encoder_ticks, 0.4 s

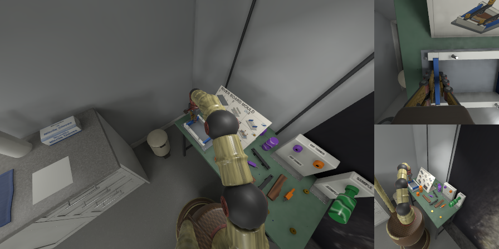R joints -52 49 19 56 0 56 62, 504 602 44, 0 0 -100, -17 -98 0, 11. Torso joints 249. Base. Camera 31 248 877, 41 37 -84, 67 -74 0
1459,2604,2265,2683,2049,2684,2751,11,249,0,0,2048

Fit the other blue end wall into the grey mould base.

1458,2609,2265,2681,2047,2683,2753,24,249,0,0,2048
